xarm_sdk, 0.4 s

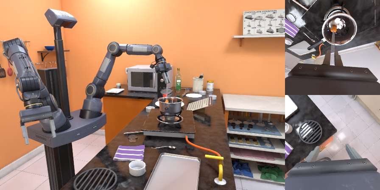R 407 -445 1071, 40 -15 -91, -34 -94 0, 88. L 564 371 1184, 42 -12 -90, 27 96 0, 12. Base. Camera 1171 -870 1430, -53 81 -24, 84 54 -1
right.set_servo_cartesian([407.5, -445.3, 1070.9, 179.7, -25.1, -19.9])
right.set_gripper_position(681)
left.set_servo_cartesian([564.4, 371.0, 1184.3, -179.8, 26.0, 164.3])
left.set_gripper_position(91)
base.move(0.0, 0.0, 0.0)

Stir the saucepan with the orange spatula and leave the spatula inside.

right.set_servo_cartesian([409.0, -445.5, 1070.2, 179.7, -25.1, -19.9])
left.set_servo_cartesian([628.1, 379.1, 1183.4, -179.6, 25.9, 164.2])
left.set_gripper_position(0)
